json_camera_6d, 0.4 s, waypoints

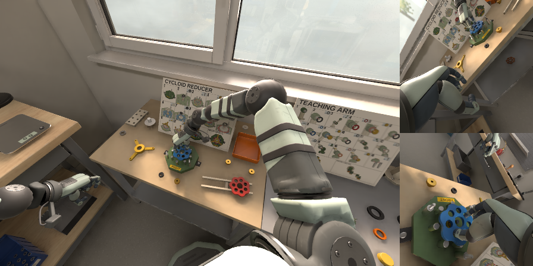R -87 81 715, -1 67 74, -95 22 -21, 19, tips 13 17 104, 13 60 105, 5 38 53, -9 36 47. L -376 209 521, 0 68 74, -37 68 -63, 18, tips 13 -18 91, 14 -61 92, 5 -36 62, -8 -34 55. Base. Head -24 47. Camera 648, 0 -68 -74
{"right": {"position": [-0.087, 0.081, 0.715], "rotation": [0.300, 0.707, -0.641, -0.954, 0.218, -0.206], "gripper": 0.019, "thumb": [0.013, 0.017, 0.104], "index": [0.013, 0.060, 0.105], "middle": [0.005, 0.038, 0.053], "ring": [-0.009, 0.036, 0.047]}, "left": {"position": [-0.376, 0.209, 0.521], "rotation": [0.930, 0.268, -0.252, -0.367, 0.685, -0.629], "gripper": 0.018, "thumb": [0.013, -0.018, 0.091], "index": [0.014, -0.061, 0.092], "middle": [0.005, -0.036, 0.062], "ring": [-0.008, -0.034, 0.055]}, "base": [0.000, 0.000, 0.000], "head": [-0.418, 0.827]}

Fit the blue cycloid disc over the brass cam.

{"right": {"position": [-0.085, 0.080, 0.716], "rotation": [0.300, 0.707, -0.641, -0.954, 0.218, -0.205], "gripper": 0.004, "thumb": [0.014, 0.031, 0.102], "index": [0.014, 0.047, 0.102], "middle": [0.005, 0.037, 0.053], "ring": [-0.009, 0.035, 0.048]}, "left": {"position": [-0.375, 0.209, 0.522], "rotation": [0.930, 0.268, -0.252, -0.367, 0.685, -0.629], "gripper": 0.018, "thumb": [0.013, -0.018, 0.091], "index": [0.014, -0.061, 0.092], "middle": [0.005, -0.036, 0.062], "ring": [-0.008, -0.034, 0.056]}, "base": [0.000, 0.000, 0.000], "head": [-0.417, 0.827]}
